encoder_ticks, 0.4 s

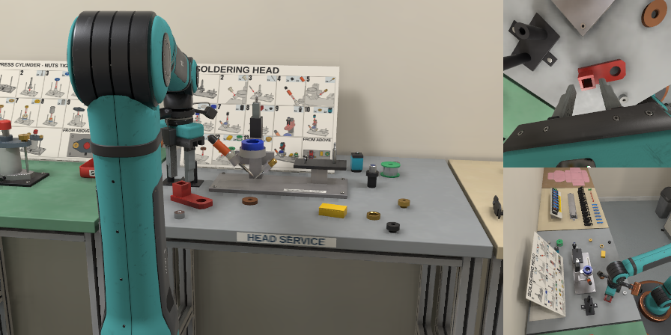R joints -30 -10 115 0 75 -141, 482 245 62, 0 0 -100, -15 -99 0, 44. Camera -568 -568 468, 82 49 -28, 51 -86 0
1704,1937,3351,2047,2903,445,44

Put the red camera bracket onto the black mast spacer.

1704,1944,3385,2046,2862,445,44
